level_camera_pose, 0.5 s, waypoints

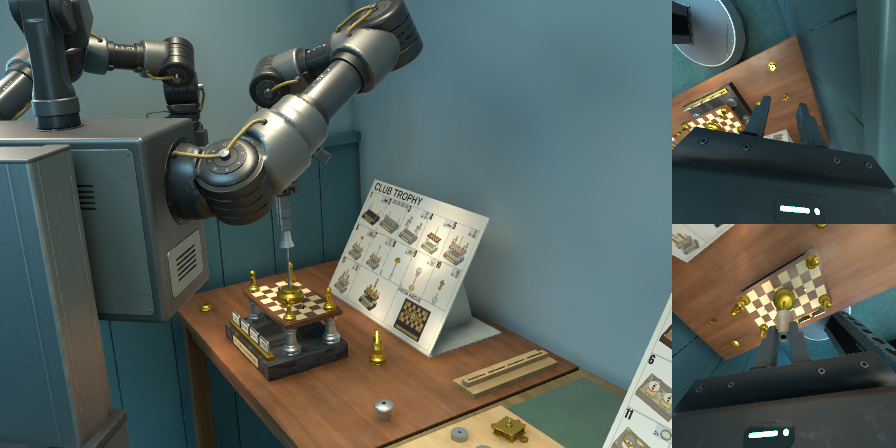R -121 404 1316, 0 100 0, 27 0 -96, 16. L -351 361 1555, 0 100 1, 12 -1 99, 37. Base. Camera 674, -1 30 95, 100 4 0
R470601579500600500527500404016 L412590639500600501512499599037 B500500500

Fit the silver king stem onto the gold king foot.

R470619579500600500527500404000
